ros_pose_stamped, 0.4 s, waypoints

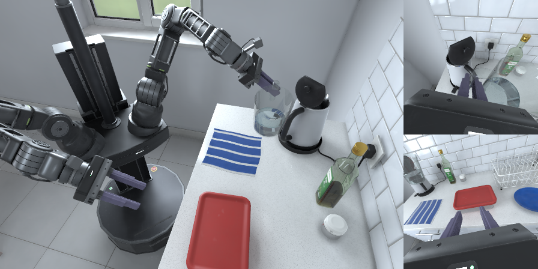R 544 -21 1122, 49 69 -53, 81 -59 0, 48. L 448 532 1199, 47 62 -63, 69 -70 -19, 10. Camera 924 -24 1693, -61 33 -72, 50 87 -2
right_pose: {position: {x: 0.5440, y: -0.0209, z: 1.1223}, orientation: {x: -0.779, y: -0.398, z: -0.430, w: 0.221}}
right_gripper: {position: 0.0481}
left_pose: {position: {x: 0.4480, y: 0.5318, z: 1.1990}, orientation: {x: -0.850, y: -0.303, z: -0.359, w: 0.238}}
left_gripper: {position: 0.0096}

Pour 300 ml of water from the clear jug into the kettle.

right_pose: {position: {x: 0.5439, y: -0.0209, z: 1.1226}, orientation: {x: -0.779, y: -0.397, z: -0.431, w: 0.222}}
left_pose: {position: {x: 0.3789, y: 0.5904, z: 1.2423}, orientation: {x: -0.855, y: -0.278, z: -0.357, w: 0.255}}
left_gripper: {position: 0.0000}
